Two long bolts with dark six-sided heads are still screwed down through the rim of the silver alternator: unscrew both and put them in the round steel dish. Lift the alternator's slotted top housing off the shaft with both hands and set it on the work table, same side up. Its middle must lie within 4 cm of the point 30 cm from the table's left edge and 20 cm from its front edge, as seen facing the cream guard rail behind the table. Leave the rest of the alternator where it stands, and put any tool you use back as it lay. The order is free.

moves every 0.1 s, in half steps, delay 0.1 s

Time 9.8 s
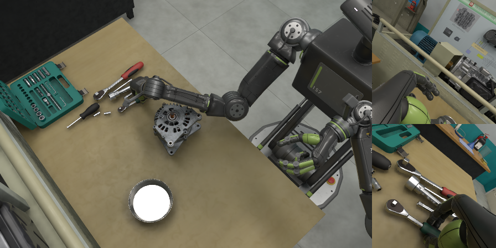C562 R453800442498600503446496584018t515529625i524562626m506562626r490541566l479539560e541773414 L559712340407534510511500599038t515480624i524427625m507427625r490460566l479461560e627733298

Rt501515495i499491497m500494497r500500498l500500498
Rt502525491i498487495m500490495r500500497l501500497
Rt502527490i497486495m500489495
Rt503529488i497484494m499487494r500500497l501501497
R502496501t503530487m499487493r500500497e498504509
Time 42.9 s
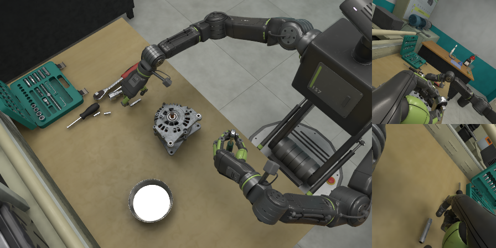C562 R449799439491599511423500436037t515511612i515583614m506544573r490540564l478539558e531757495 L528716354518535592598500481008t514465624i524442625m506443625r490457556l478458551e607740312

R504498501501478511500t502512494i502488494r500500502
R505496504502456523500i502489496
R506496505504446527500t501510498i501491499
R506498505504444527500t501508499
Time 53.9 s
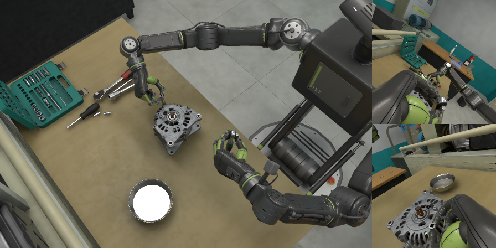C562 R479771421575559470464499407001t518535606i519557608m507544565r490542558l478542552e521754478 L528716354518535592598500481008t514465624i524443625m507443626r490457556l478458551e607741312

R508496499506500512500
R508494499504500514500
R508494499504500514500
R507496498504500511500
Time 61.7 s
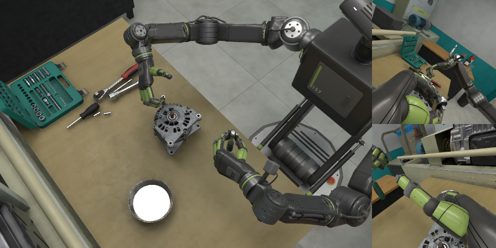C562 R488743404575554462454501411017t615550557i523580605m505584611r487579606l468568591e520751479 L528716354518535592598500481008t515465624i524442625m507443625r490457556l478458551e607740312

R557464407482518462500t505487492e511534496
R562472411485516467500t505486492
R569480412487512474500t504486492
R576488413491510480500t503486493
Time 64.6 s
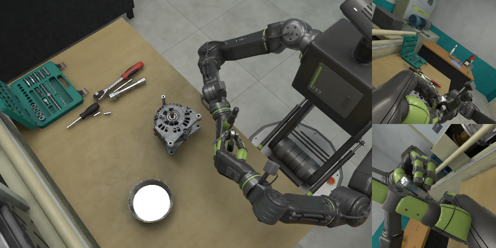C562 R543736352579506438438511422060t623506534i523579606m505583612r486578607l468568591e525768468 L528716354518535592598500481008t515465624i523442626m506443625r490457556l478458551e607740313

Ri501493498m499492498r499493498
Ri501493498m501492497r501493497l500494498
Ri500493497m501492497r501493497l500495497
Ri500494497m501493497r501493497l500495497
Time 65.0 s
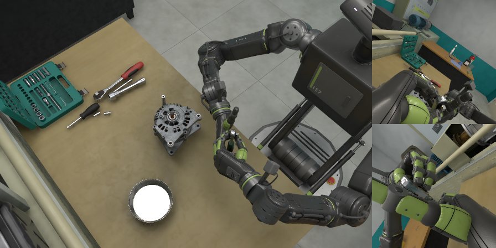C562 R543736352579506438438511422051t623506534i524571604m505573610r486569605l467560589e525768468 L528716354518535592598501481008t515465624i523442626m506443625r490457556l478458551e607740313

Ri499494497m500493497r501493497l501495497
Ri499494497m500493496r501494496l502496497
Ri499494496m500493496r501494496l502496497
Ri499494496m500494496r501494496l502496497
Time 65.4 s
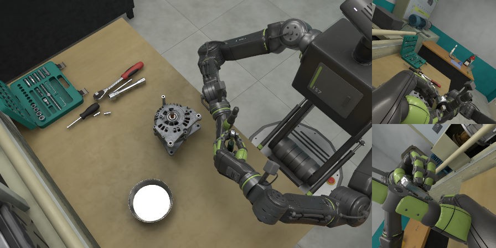C562 R543736352579506438438511422043t623506534i523563600m505564605r487561600l469554584e525768468 L528716354518535592598501481008t515465624i523442626m506443625r490457556l478458551e607741313

Ri499495496m500494496r501494496l501496496
Ri499495496m500494495r501495496l501496496
Ri500495496m500495495r500495495l501497496
Ri500495496m500495495r500495495l501497496
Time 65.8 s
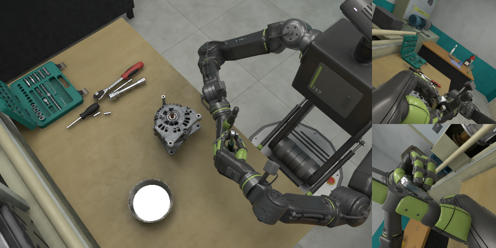C562 R543736352579506438438511422036t623506534i522556595m505557599r488554594l470549579e525768468 L528716354518535592598500481008t515465624i523442626m506443625r490457556l478458551e607741313

Ri500496496m500495495r500495495l501497496
Ri499496495m500495495r501496495l501497496 Lt501479492
Ri499496495m501496495r501496495l500497496
Ri499497495m500496495r500496495l501498496
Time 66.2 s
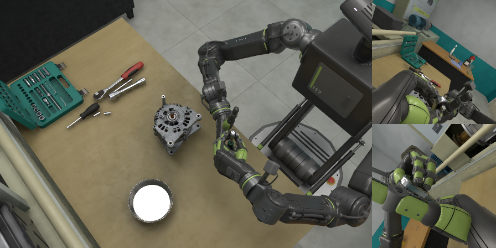C562 R543736352579506438438511422030t623505534i522551589m505551593r488548588l472546574e525768468 L528716354518535592598501481008t514465624i523442626m506443625r490457556l478458551e607741313

Ri499497495m500496495r501497495l501498496
Ri500497495m500497495r500497495l501498496
Ri500497495m500497494r501497495
Ri500497495m500497494r500497495
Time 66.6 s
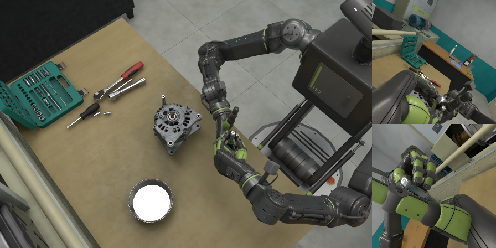C562 R543736352579506438438511422026t623505534i521547582m505546586r489544581l473543570e525768468 L528716354518535592598501481008t514465624i523442626m506443625r490457556l478458551e607741313

Ri500498495m500497494r500498495
Ri500498495m500498494r500498495
Ri500498495m500498494r500498495
Ri500499495m500498494r500499495
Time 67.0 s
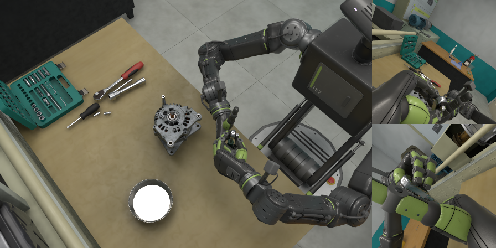C562 R543736352579505438438511422023t623505534i521544576m505543578r489541575l473543569e525768468 L528716354518535592598501481008t514465624i523442626m506443625r490457556l478458551e607741313

Ri500499495m500499495r500499495
Ri500499495m500499495r501499495
Ri499499495m500499495r501499495
Ri499500495m500499495r501499495
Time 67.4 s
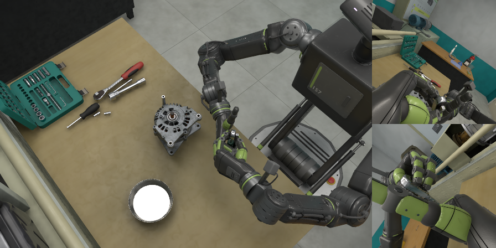C562 R543736352579505439438511422022t623505534i521543569m505542571r490540568l473543569e525768468 L528716354518535592598501481008t514465624i523442626m506443625r490457556l478458551e607741313

Ri499500495m500500495r500500495
Ri499500495m500500495r499500495
Ri500500496m500500495r499500495
R506498499i501500496m501500495r499500495
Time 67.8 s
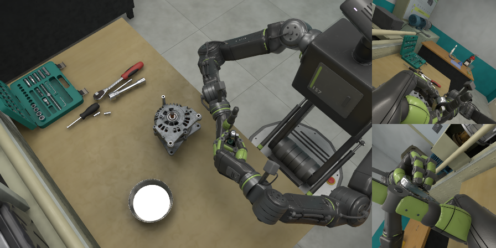C562 R543736352579506439438511422021t623505534i520542564m505541565r489539562l473543569e525768468 L528716354518535592598501481008t514465624i523442625m506443625r490457556l478458551e607741313

Ri501500498m501500496r499500496
R506498499m501500496r500500496
R504498498m500499498r501499497
R504498498m500499500r502499497
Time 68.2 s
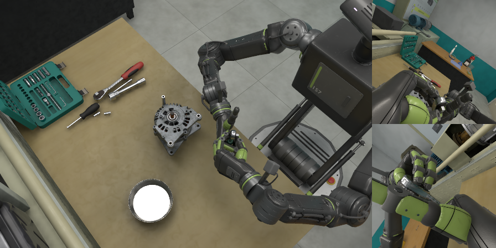C562 R544736352579505439438511422021t623505534i521542563m506540561r489538558l473543569e525768467 L528716354518534592598501481008t513465624i523442625m506443625r490457556l478458551e607741312

R504498498m499500504r503498498
Rm499500505r502498500
Rm498501504r501499502
Rm499502503r499501503
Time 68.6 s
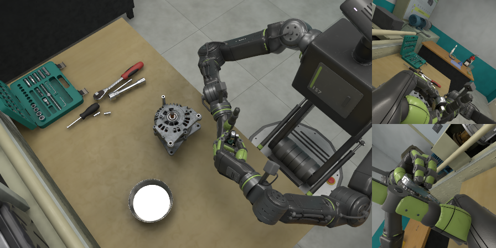C562 R544736352579505438438511422021t623505534i521542563m505540566r492536558l473543569e525768467 L528716354518534592598501481008t513465624i523442625m506443625r490457556l478458551e607741312

Rm500501499r497502502
Rm501500498r497503502 Lt503479492m499511495
Rr498503501
Rm501499497r499503500
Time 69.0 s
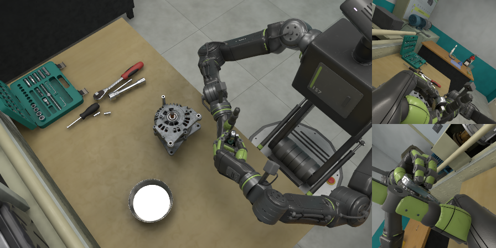C562 R544736352579506439438511422021t623505534i521542563m505540565r489539560l473543569e525768467 L528716354518535592598501481008t513465624i523442626m506442626r490457556l478458551e607741313

Rr500501498
Rm500500499r502499497
R503498503
Rr503498498
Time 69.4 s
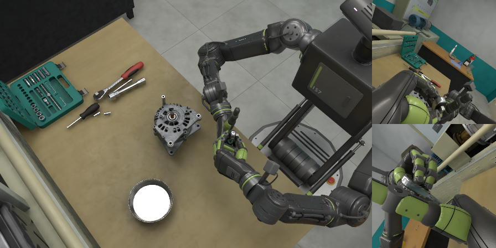C562 R544736352579506439438511422021t623505534i521542563m505540563r490538558l473543569e525768467 L528716354518535592598501481008t513465624i523442626m506442626r490457556l478458551e607741313

R502498501m500501501r502498498
Rm500501502r501498499
Rr499499500
Lt502488496i499505498m500507497
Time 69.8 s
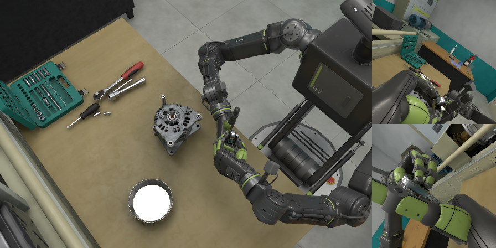C562 R544736352579506439438511422021t623505533i521542563m505541565r491536558l473543569e525768467 L528716354518534592598501481008t513465624i523442625m506442626r490457556l478458551e607741313

Lt500499500i500501500m500501500
Lt500502500i500498500m500498500
Lt500504500i500496500m500496500
Rm500500498r499502501 Lt501508499i500490499m500490499r500501502l500501501
Rm500499497r498503502 Lt502511500i500488500m500488499r500502503l500501504
Rm500499496r498503502 Lt501507500i500492500m500492499r500503504l500501503
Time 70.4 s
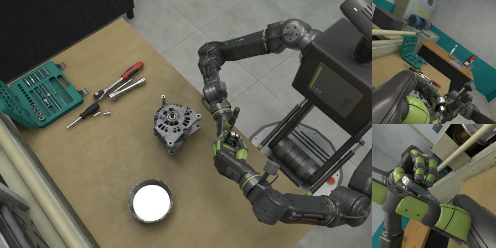C562 R544736352579505438438511422021t623505533i521542563m505540564r490537558l473543569e525768467 L528716354518535592598501481022t513471624i523435625m506435626r490458557l478459552e607740313

Rr499503501 Lm500497500r500501506l501501505
Rm500500499r500502500 Lt501501500l500500503
Rm500501502r502500498 Lr500500504l500500503
hold
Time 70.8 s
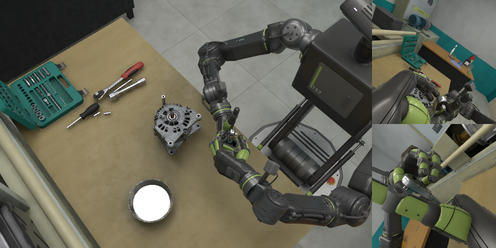C562 R544736352579505438438511422021t623505533i521542563m505539562r489540560l473543569e525768467 L528716354518535592598500481033t515477624i523430625m506429625r490459563l478460557e607740313

L503496497r500500502
Rm500500502r500498499 L502494488l501500501
Rr499497500 L499488473r500500501
Rm500500502r498497500 L494476454
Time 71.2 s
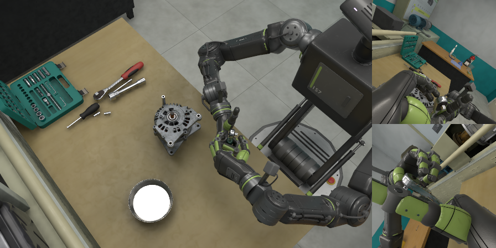C562 R544736352579505438438511422021t623505533i521542563m505540564r491537559l473543569e525768467 L528716352518535592598501481033t515477624i523430625m506429625r490460566l478460558e607739313

Rm500501500 L489458434l500501501
Rm500500499r499501500 L491458441
Rr501503500 L498474470
Rm500500498r502503501 L502492494
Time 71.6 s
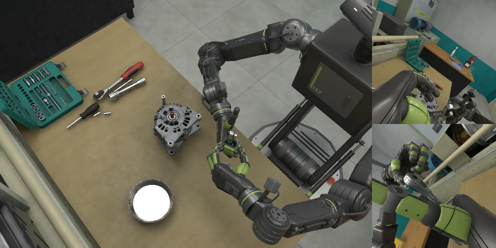C562 R544736352579505438438511422021t623505533i521542563m505540565r489536559l473543569e525768467 L525709340518534592598501481033t515477624i523430625m506429625r490460566l478461559e603727315

Rm500500498r502503501
Rm500500499r502503500
Rt496530522i502501502m500503503r498502503l499500496
Rt477563540i502501501m500501502r497500502l499500500
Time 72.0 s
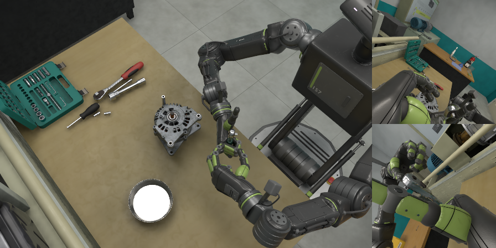C562 R544736352579505438438511422021t623505534i521542563m505540563r491539560l473543569e525768468 L525709340518535592598501481033t515477624i523430625m506429625r490460566l478461559e603727315

Rt445584542m500501501r497501501l499500500
Rt445563525i500501500m500501500r499501500l500500499
Ri500501499m500501499r500501500l500500499
Rr500501499l500500499
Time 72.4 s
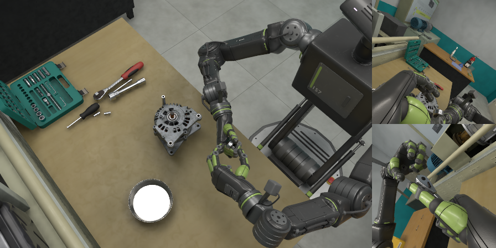C562 R544736352579505438438511422000t576588580i523543565m505542565r488540562l472543567e525768467 L525709340518535592598501481033t515477624i523430625m506429625r490460566l478461559e603727315

Ri500501499m500501499l500500499
Ri500500498m500500498r500500498
Rr500500499
Ri500501500m500501501r500501501
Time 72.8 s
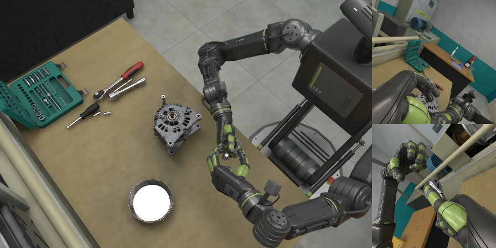C562 R544736352579505438438511422000t570592580i523543565m505543564r488540561l472543566e525768468 L525709340518535592598501481033t515477624i523430625m506429625r490460566l478461559e603727315

Rm500501500r500501500
R507494501496496502500r500501500 L506504492507502501500
R516490500483490505500m500501500r500501500 L512514479520504501500
R521488499472486506500 L517524470530508501500
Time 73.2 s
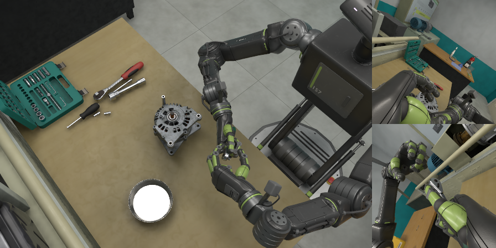C562 R545736352580504440440508420000t569592580i523544566m505543564r488541561l472543566e526770466 L526709339519531593598502480033t515477624i523430625m506429625r490460566l478461559e604729315

R524488499469484506500 L518526468533510501500
R523486501469482506500l500500499 L518524478533510501500
R523484501472482506500m500501499r500501500 L519520492533508501500
R526484500471484504500r500501499 L518518507534508502500
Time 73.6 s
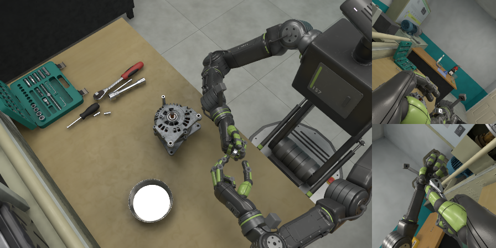C562 R549733353587495451450487414000t569593580i523544566m505544564r488542561l472543565e532780459 L529714334525508597596508475033t515477624i523430625m506429625r490460566l478461559e604737316

R526484500469484506500l500500499 L519514521534508502500
R520488501475486505500i499500496m500500496r500500497 L519512534534510502500
R512492502486492504500l500500499 L518512538533510501500
R504496501m500501497l500500499 L515508533528508500500
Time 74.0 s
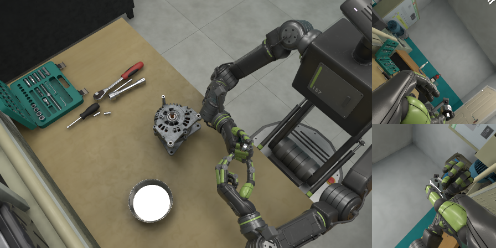C562 R553730353592489462460468414000t568593580i523543565m505545562r488543559l472543564e539786451 L532717338531484594595516472033t515477624i523430625m506429625r490460566l478461559e606754319

Ri500500497m500501497r500501498l500500499 L509502518
Rr500501498l500500499
Rr500501498l500500499 L503498500
Ri500500497m500501497r500501498l500500499
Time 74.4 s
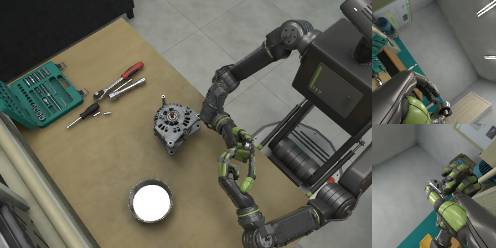C562 R553730353592489462461467414000t568592581i523543564m505544561r488544557l472543563e539786451 L534717341533475591594518471033t515477624i523430625m506429625r490460566l478461559e606758321

Rl500500499 L503500505500502503500t500499500i500501500m500501500
Rr500501498l500500499 L507500514498504509500t500492499i500504499m500504499r500500499l501500499
Rl500500499 L509500520496506512500t500498500i500501500m500501500r499500500l501500500
Rm500501497r499501498l500500499 L509498523496506512500t501491498i500505499m500505498r500500498l500500499
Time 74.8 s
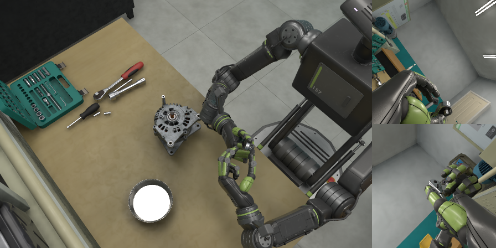C562 R553730353592489462461468414000t568592581i523542563m505544561r488544555l472543562e539786451 L534718343536478591592522469027t515473624i523432625m506432625r490460566l479461559e605758322

Rl500500499 L509498520496506507500t500499500i501500500m500501500r500500501l500500501
Rr500501498l500500499 L509498515t500492498i500504499m500504499r500500498l500500499e501500498
Ri500500497r500501498l500500499 L507498511t499505502i500498501m500498502r500500501l500500501
Rr500501498l500500499 Lm500498501
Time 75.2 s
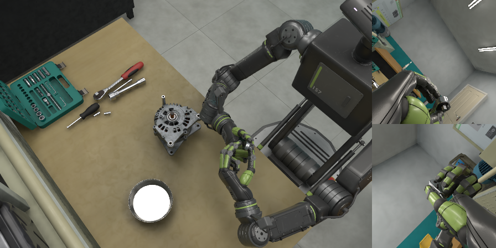C562 R553730353592489462461468414000t569592581i523542563m505544561r488544554l472543560e539786451 L536718347540481590590525465019t515468623i524434624m506435624r490460565l479461559e605758322

Rr500501498
Rr500501498l500500499
Rr500501498 Lt500501500
Rr500501498l500500499 Lt500493500i500506500m500505500
Rr500501498
